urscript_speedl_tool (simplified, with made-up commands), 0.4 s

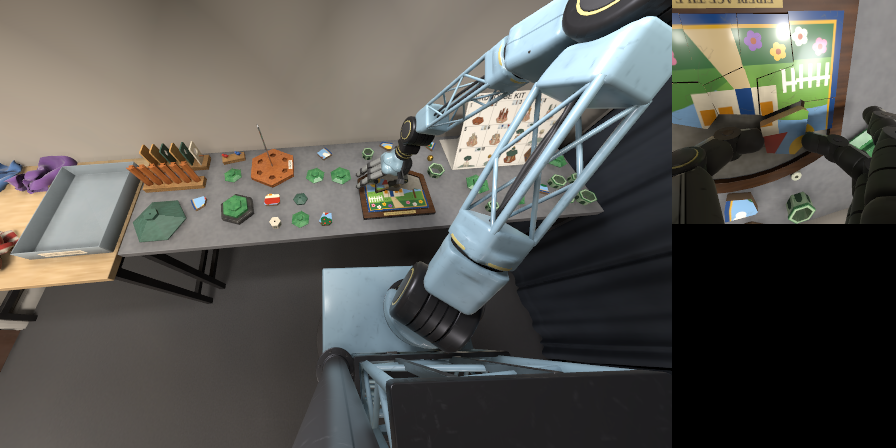R 193 762 579, -22 97 2, -97 -22 3, 40, tips 0 -34 158, 30 100 174, 0 30 160, -30 101 174. Base. Head -2 63. Camera 804, 0 89 45, 100 0 0

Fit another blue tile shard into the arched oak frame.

speedl(in_tool([-0.003, 0.001, 0.011, -0.02, -0.04, -0.01]), a=5)
rq_move(212)
set_thumb([0.000, 0.000, 0.000])
set_index([0.000, 0.000, 0.000])
set_middle([0.000, 0.000, 0.000])
set_ring([0.000, 0.000, 0.000])
set_base([0.000, 0.000, 0.000])
set_head([0.00, 0.00])
